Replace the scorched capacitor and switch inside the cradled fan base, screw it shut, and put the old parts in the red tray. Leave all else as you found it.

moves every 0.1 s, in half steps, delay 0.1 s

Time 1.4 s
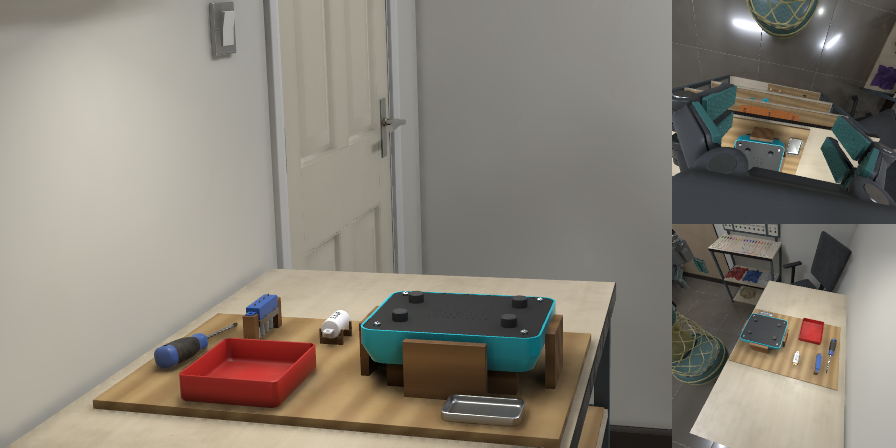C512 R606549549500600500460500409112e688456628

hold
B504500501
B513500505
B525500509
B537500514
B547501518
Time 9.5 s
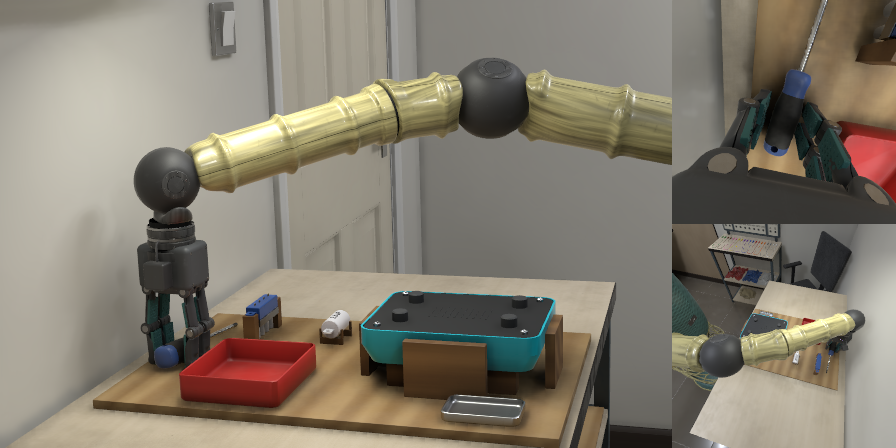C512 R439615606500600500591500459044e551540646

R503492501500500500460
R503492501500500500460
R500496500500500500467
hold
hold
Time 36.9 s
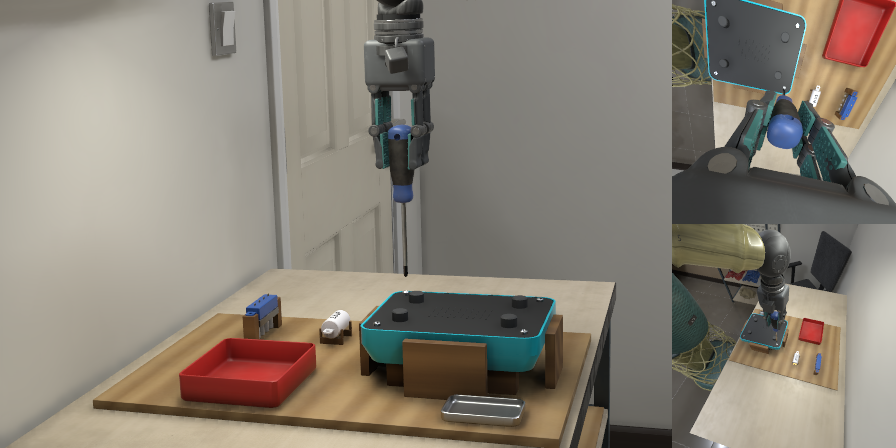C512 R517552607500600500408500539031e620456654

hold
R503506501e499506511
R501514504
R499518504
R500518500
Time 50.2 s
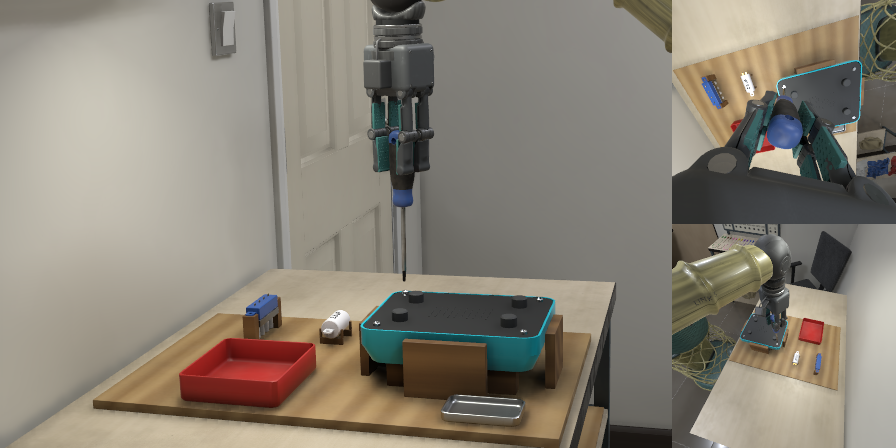C512 R517553608500600500558500418031e604488690

R501496497500612500500e524450463
R501496497500612500500
R500496500500612500500e525450454
R500496500500614500500
R502496499500616500500e526448443
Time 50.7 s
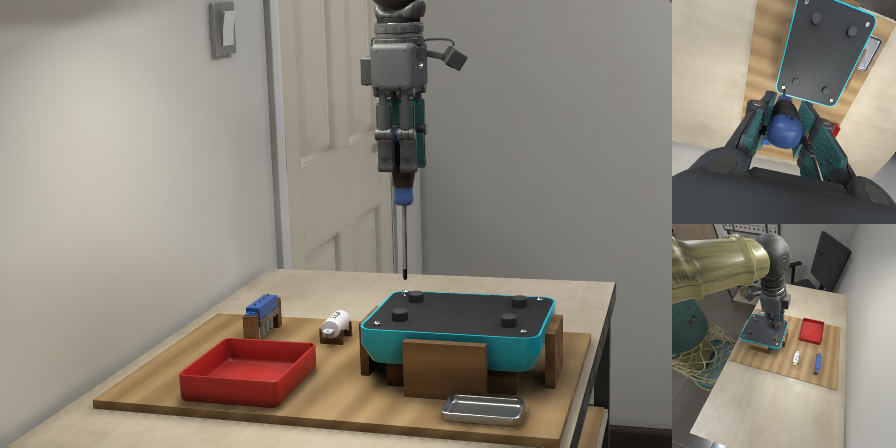C512 R517553608500600500457500410031e611474679

R501496497500618500500
R501496497500618500500e526448431
R500496500500618500500
R500496500500618500500e526452418
R500496500500592500500
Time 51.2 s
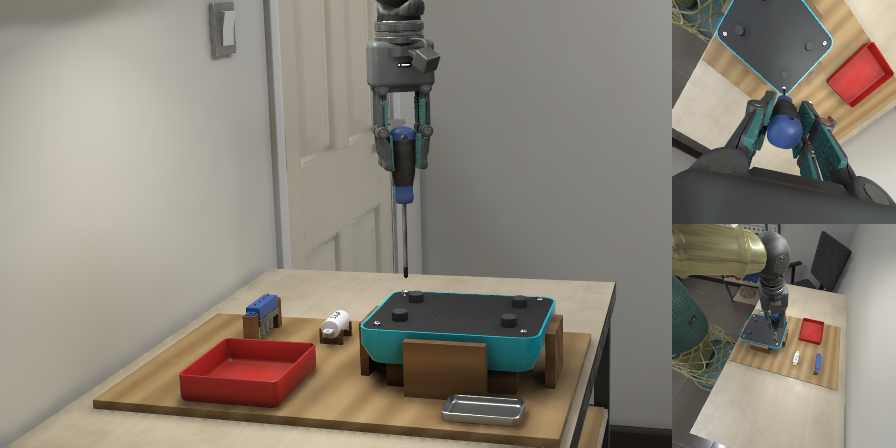C512 R517552607500600500401500487031e618460661

R500496500500544500500
R500498500
hold
hold
R499508498
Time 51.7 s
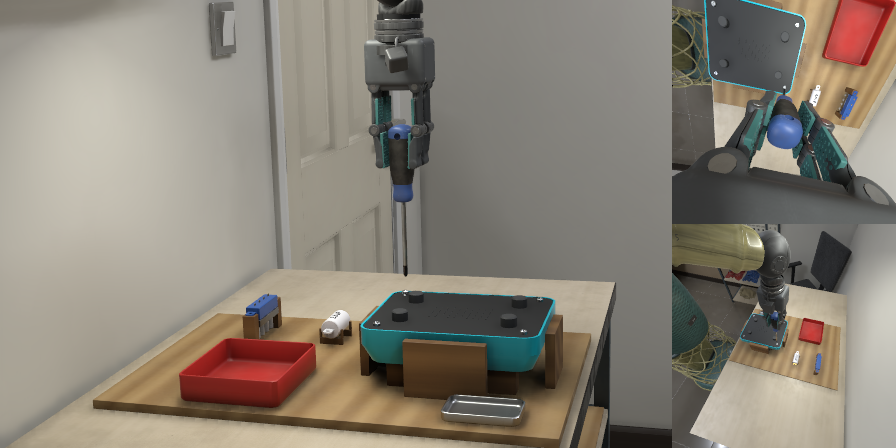C512 R517552608500600499408500539031e621455652

R499516503502500499500
R499518503e492504502
R500518500e494504506
R502516499
R501512497
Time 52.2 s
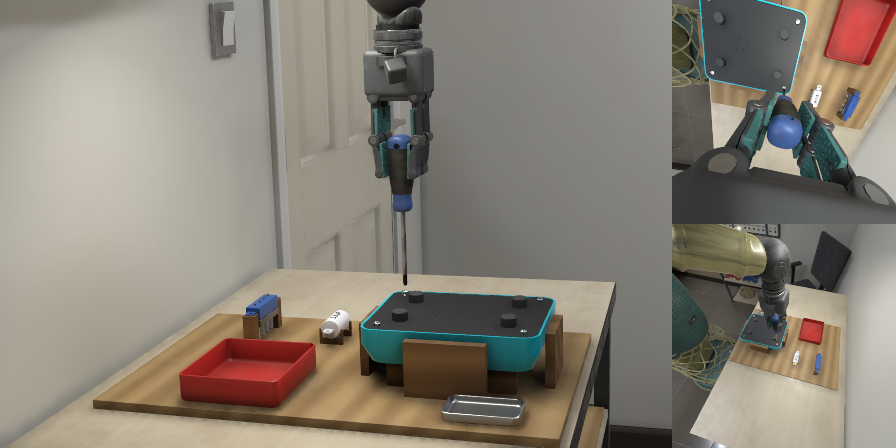C512 R517555608500600500408500539031e619456653

R499508498
R500506500500492500500
R500506500500450500500e488522542
R500506500500406500500
R499506503499386498500e471554587
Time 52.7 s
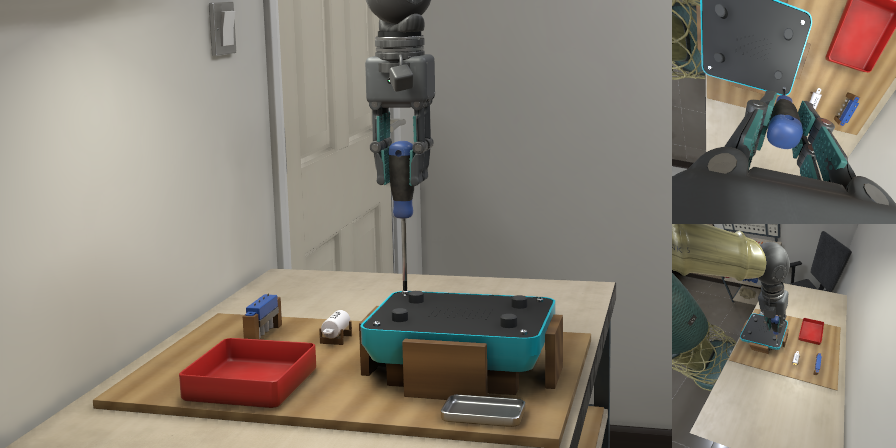C512 R517557607499600501403499524031e618457655

R498506501499382498500
R498504501499380498500e469562579
R499504498497382499500
R500504500497382499500e472560564
R500504500498384501500e472560557
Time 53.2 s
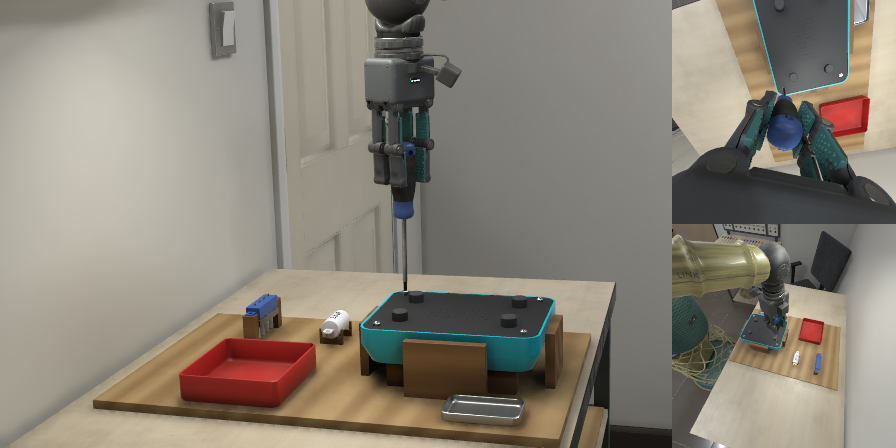C512 R517557608500600501434501425031e611472675

R499504498498386501500
R499504498497388499500e475556546
R500504500497388499500
R500504500497386499500e476558541
R500504500498388501500
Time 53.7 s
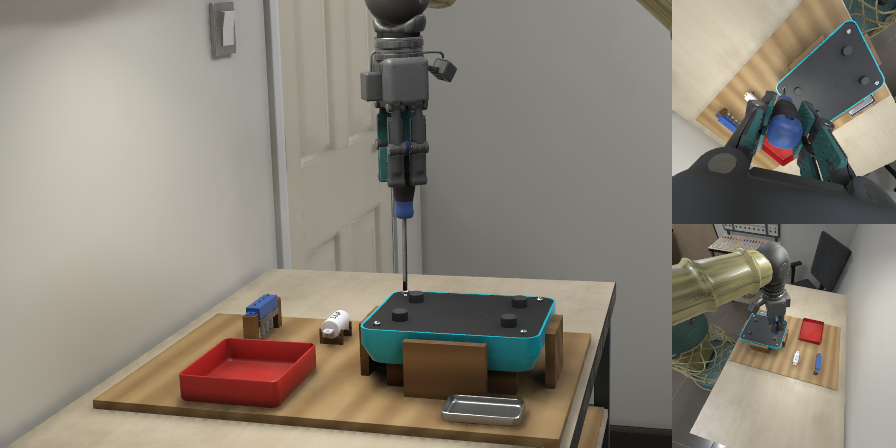C512 R517557608500600501534501406031e604485687

R500504500497390499500e477554533
R500504500497390499500
R498504501497392499500e481550527
R500504500497392499500
R500504500498390501500e481548521
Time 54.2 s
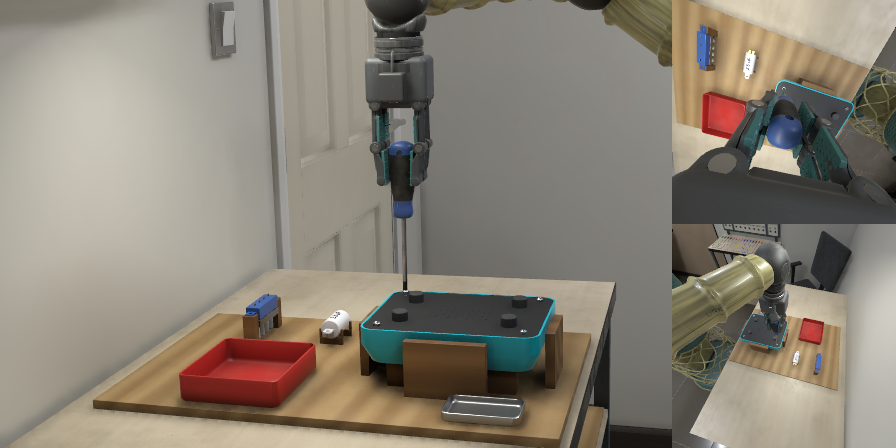C512 R517557608500600501598500480031e599498695

R500504500498392501500
R498504501498392501500e483546518
R498504501498392501500
R498504501498392501500e483542514
R500504500500390500500
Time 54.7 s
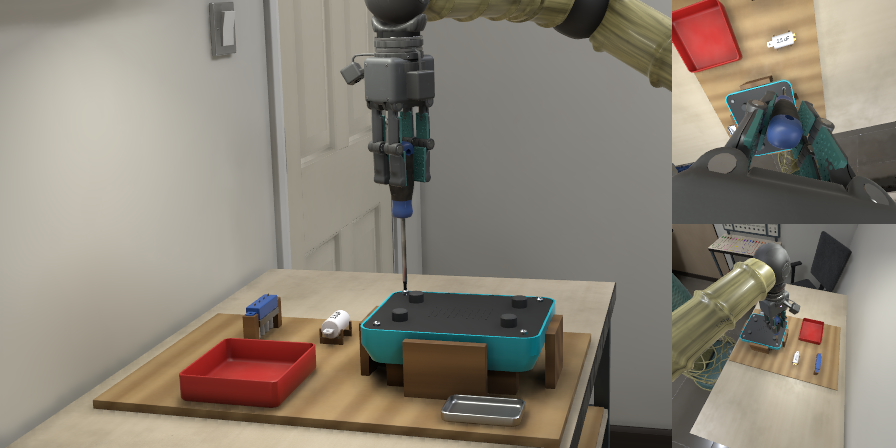C512 R517557608500600501568500573031e594509699

R500504500500392500500e483542512
R498504501498392501500
R498504501498416501500
R500504500500458500500e492518502
hold
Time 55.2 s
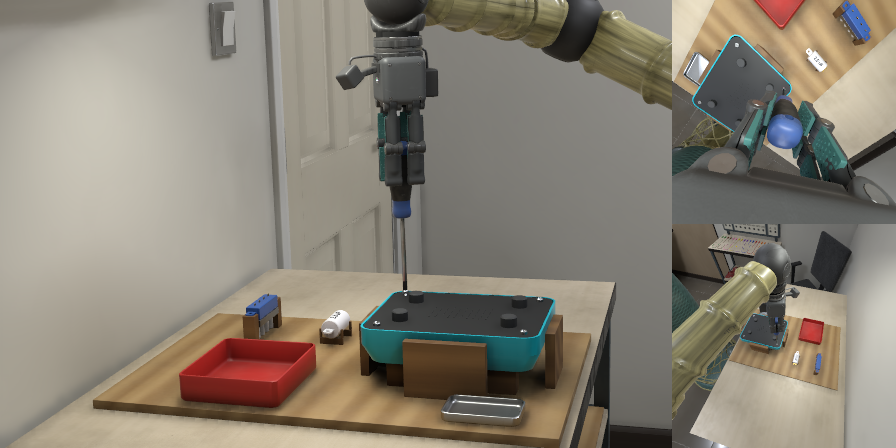C512 R516557608500600500481500598031e591517701

hold
hold
R500492500
R498482501500508500500
R500482500500546500500
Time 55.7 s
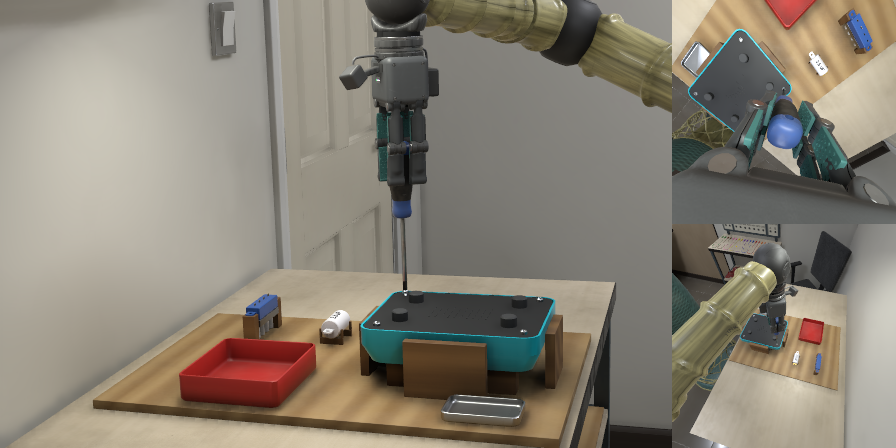C512 R516557608500600500476500597031e590518701

R502490499500586500500e513470494
R501494497500604500500e513470494
R499498498500606500500
R499498498500606500500e518462490
R501496497500606500500
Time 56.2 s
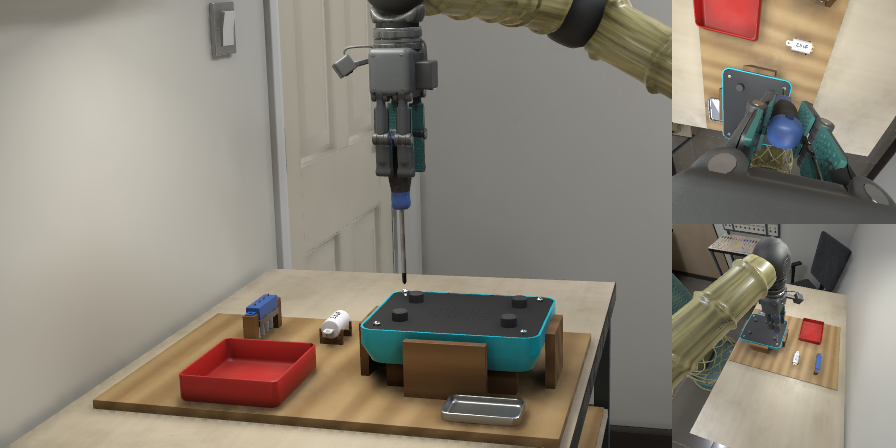C512 R516554608500600500548500588031e593510699

R502496499500608500500e517462488
R502496499500608500500
R500496500500606500500e518462486
R499494498500608500500
R499496498500608500500e520460483
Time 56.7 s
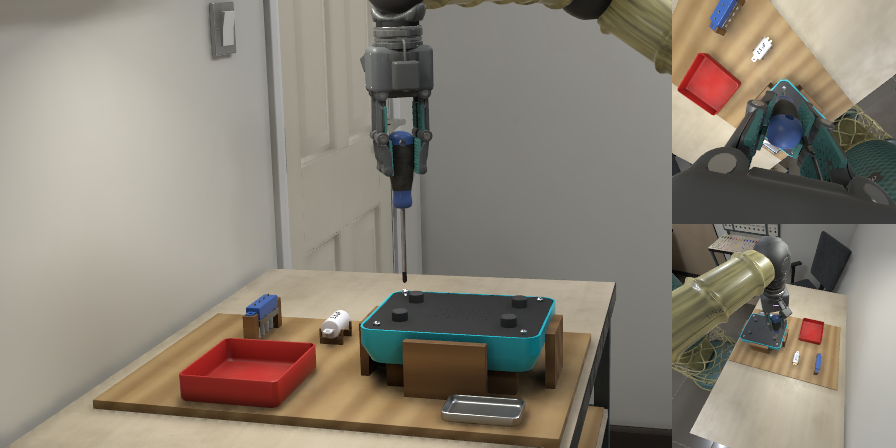C512 R517554608500600500600500507031e598499695

R501496497500608500500
R502498499500608500500e520458479
R502496499500608500500
R499496498500610500500e522454472
R499496498500612500500
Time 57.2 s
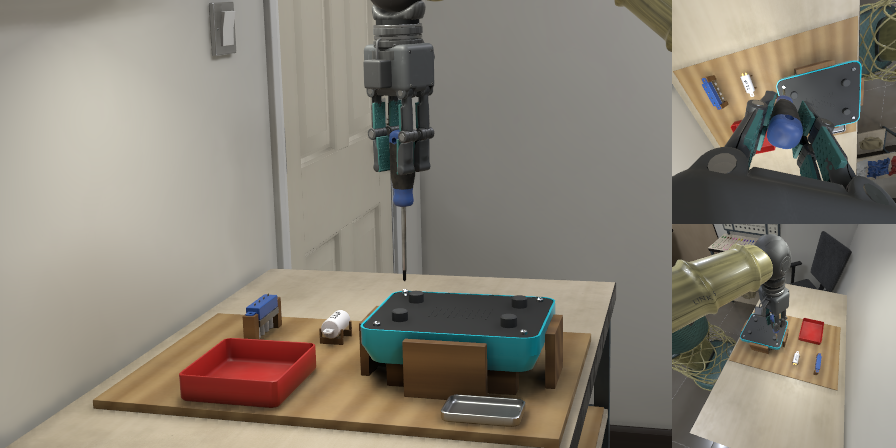C512 R517553608500600500558500418031e604488689

R500496500500614500500e526450462
R502496499500612500500
R502496499500612500500e526448456
R499496498500616500500e526448450
R499496498500616500500e526448443
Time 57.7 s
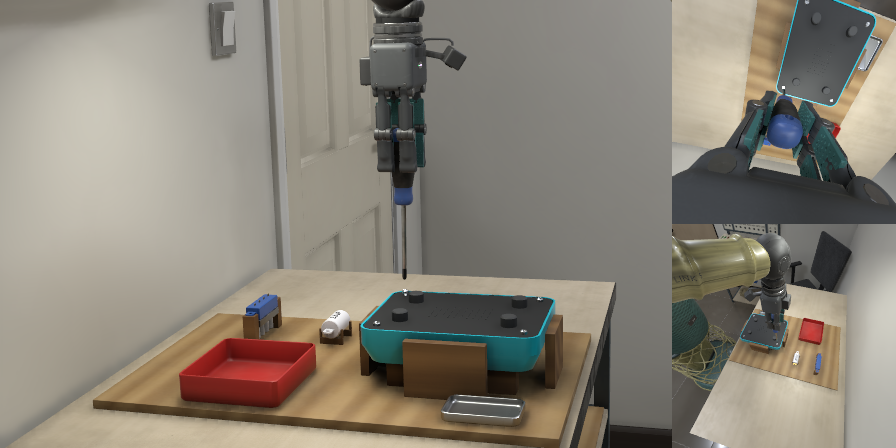C512 R517552608500600500457500410031e611474679

R502496499502616499500e527446435
R502496499502618499500
R499496498501618502500e529448421
R499494498501618502500
R501496502500590500500e521466434
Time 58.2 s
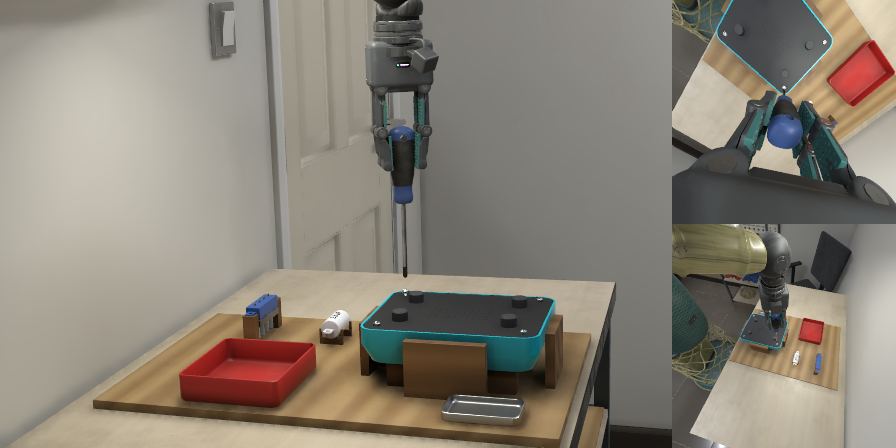C512 R517552608500600500401500487031e618459660

R500498500500544500500
R500500500
hold
hold
R499506498
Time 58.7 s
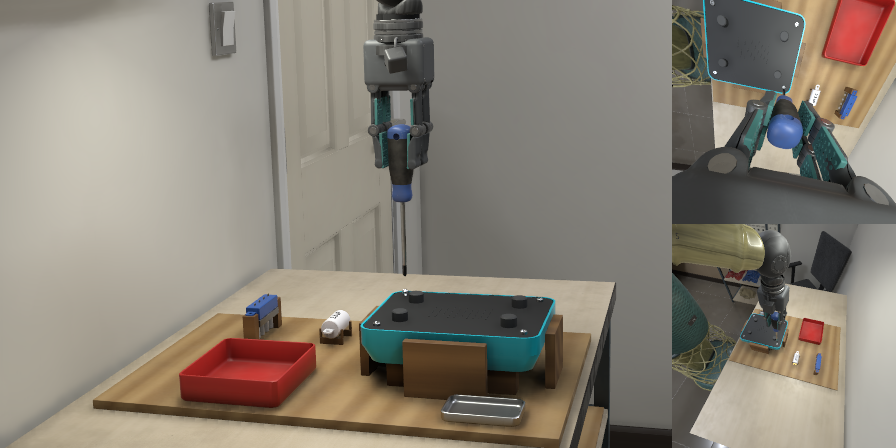C512 R517552608500600500408500539031e621455651

R498514501
R498520501
R500518500
R502516499
R502512499
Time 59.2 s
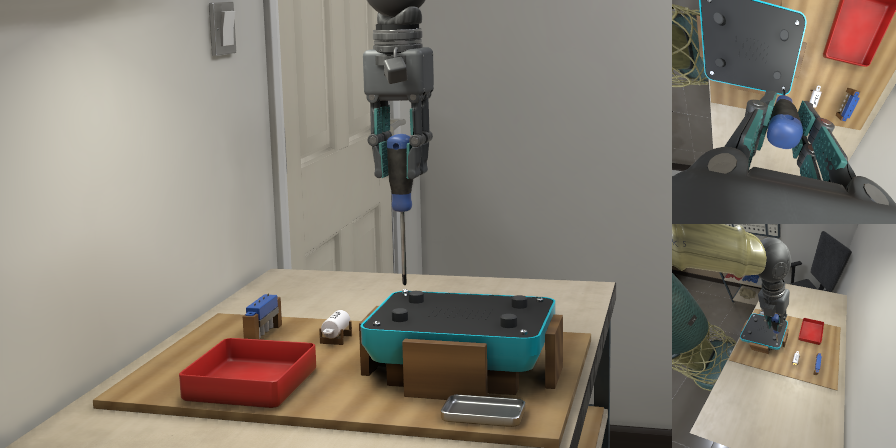C512 R517555608500600500408500539031e620455651

R500508500e495504504
R500506500500492500500e494506513
R500506500500452500500e486520542
R500506500500406500500e477540572
R498506501499384498500e473554586
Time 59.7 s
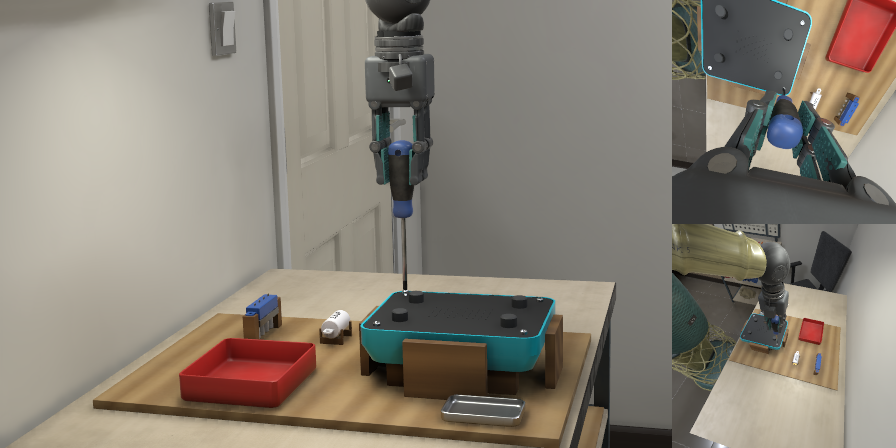C512 R517557608500600500405500533031e618457655

R498506501499382498500
R499504498500382500500e472556576
R499504498500380500500
R498504501497382499500e471560566
R500504500497384499500
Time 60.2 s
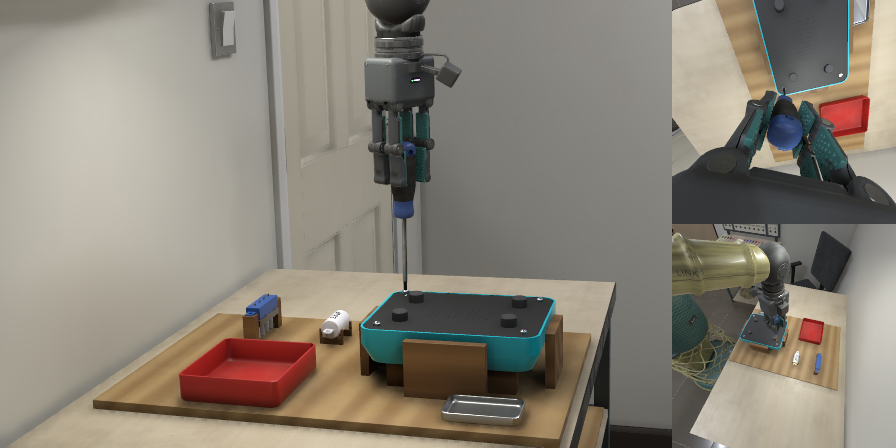C512 R517557607500600501434501425031e611471674

R500504500498386501500e475558554
R502504499498386501500
R500504500498386501500e474558544
R500504500500384500500
R500504500500388500500e475554533
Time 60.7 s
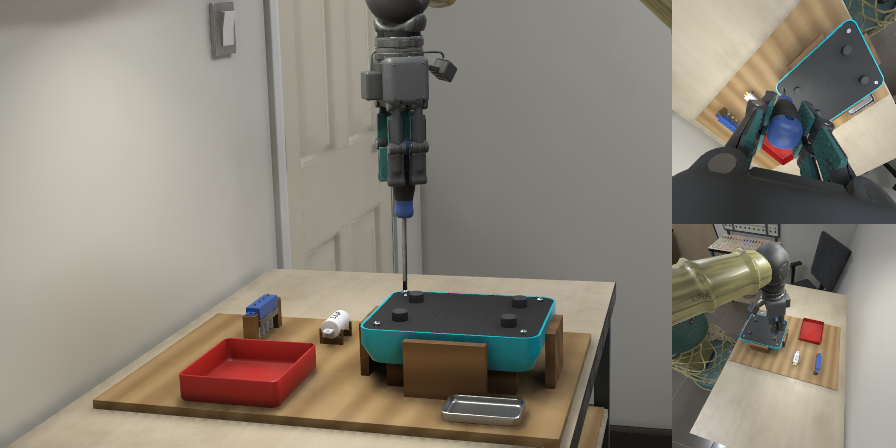C512 R517557608500600500524501403031e605485688

R500504500500390500500
R500504500499390498500e479550526
R500504500499392498500
R500504500500392500500e480546521
R500504500500392500500
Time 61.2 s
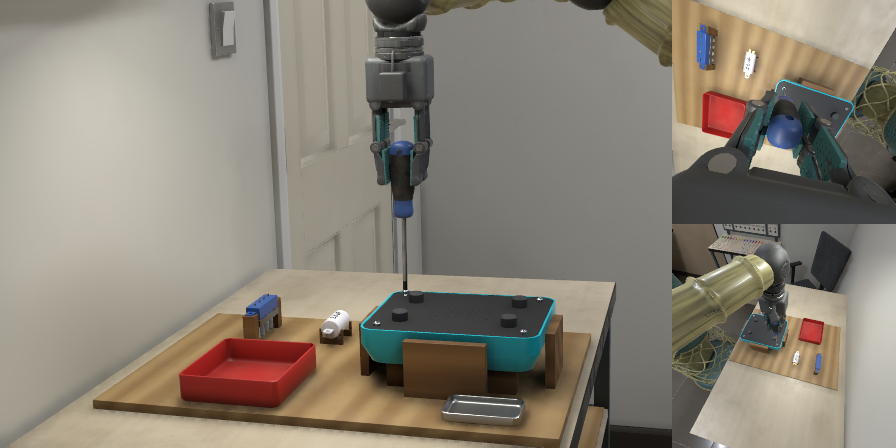C512 R517557608500600500598500481031e599498694

R498504501500390500500e480546517
R498504501500392500500
R498504501500392500500e482544514
R499504498500392500500
R500504500500390500500e483540512
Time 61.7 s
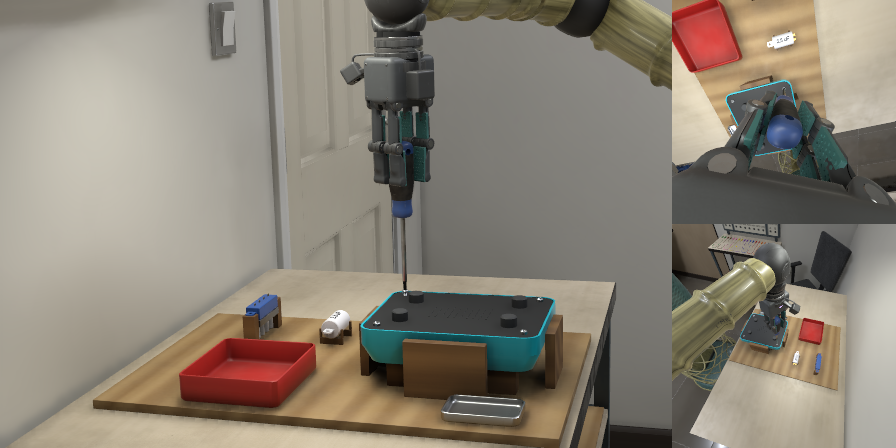C512 R517557608500600500575500566031e594509699

R500504500500390500500
R498504501500392500500e484540509
R498504501500416500500
R497504499500458500500
hold
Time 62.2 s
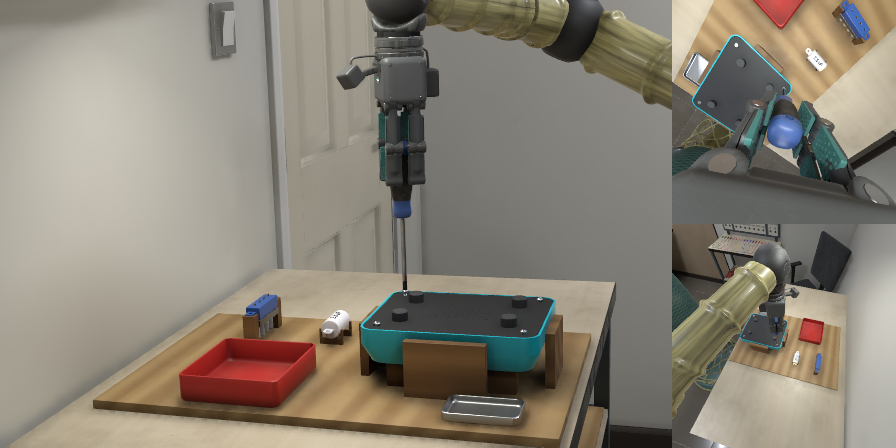C512 R516557608500600500481500598031e591517701

R499504498500498500500
hold
R500500500498486501500
R500494500500462500500e494512502
R500486500500446500500
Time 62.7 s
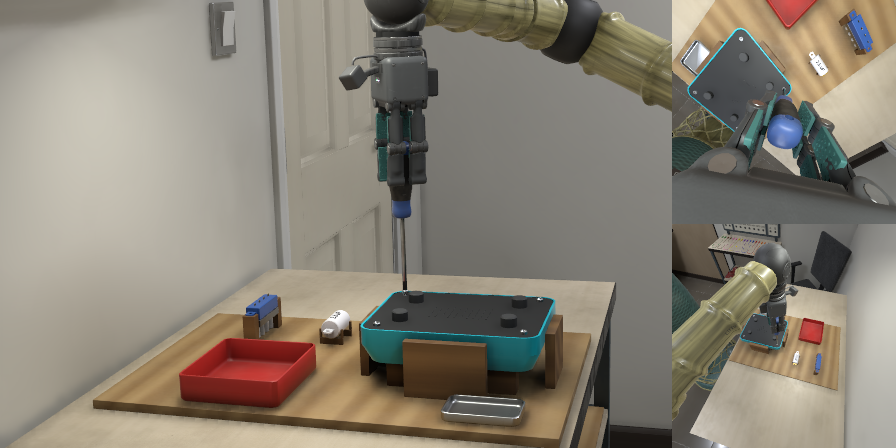C512 R516557608500600500475500597031e590518701

R499482498500442500500
R501484496500478500500e494502496
R500490494500544500500e500488494
R496496489500590500500e506470487
R496496482500602500500e505462482
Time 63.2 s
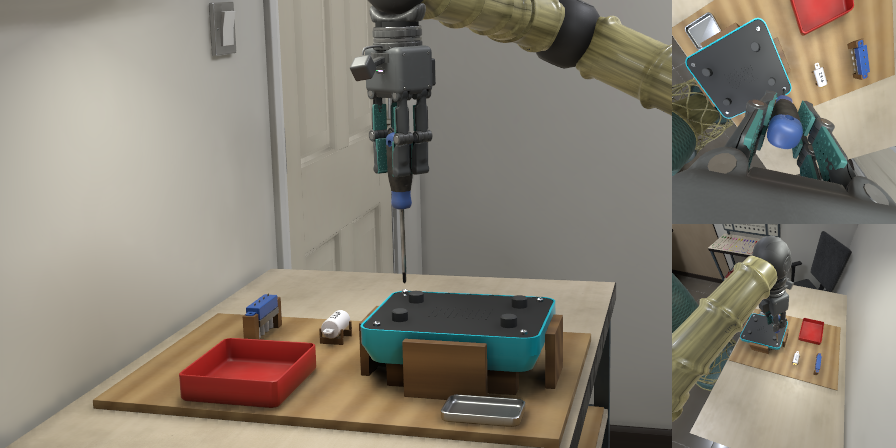C512 R516554608500600500455500589031e589519700

R495496477500602500500e503462478
R495496477500604500500e503460476
R495498477500606500500e505460475
R494498475500606500500e504458473
R492498475500606500500e505456471
